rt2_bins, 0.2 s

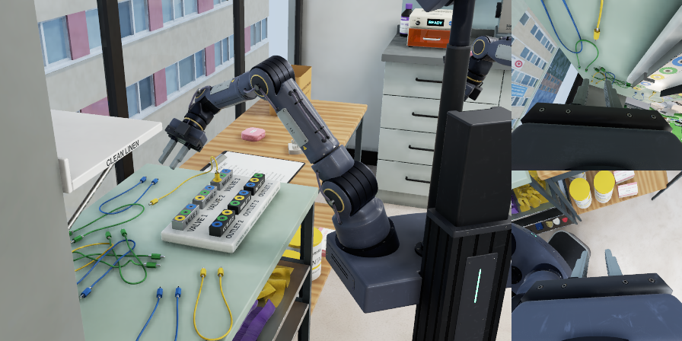R 332 -238 212, 26 26 -93, 71 -71 0, 30. L 381 618 132, -43 65 -63, -66 -70 -27, 28. Base. Camera -1197 779 788, 89 -23 -40, -26 -97 -1

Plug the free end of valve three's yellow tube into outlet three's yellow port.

0 128 128 128 128 128 128 185 136 144 101 117 161 120 190 128 128 128
